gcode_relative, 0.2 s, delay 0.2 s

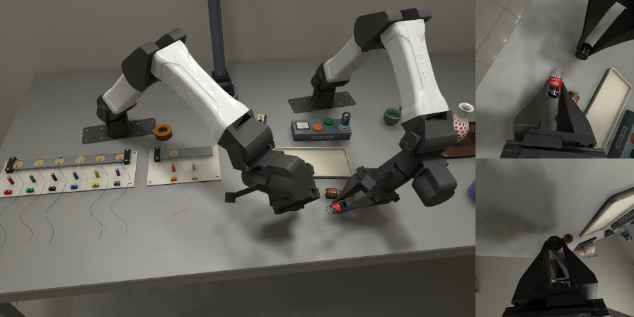R 425 81 34, -9 71 -70, -97 10 23, 24. L 458 174 42, -8 -56 -82, -96 -19 22, 21. Camera 862 -152 686, -67 16 -73, 22 97 1

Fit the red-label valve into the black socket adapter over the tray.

T1 G91 G1 X-20.2 Y-11.3 Z28.8 A-1.8 B0.6 C1.8 S13.6
T2 G91 G1 X-33.1 Y-16.4 Z20.0 A-3.4 B0.8 C-3.9 S17.5
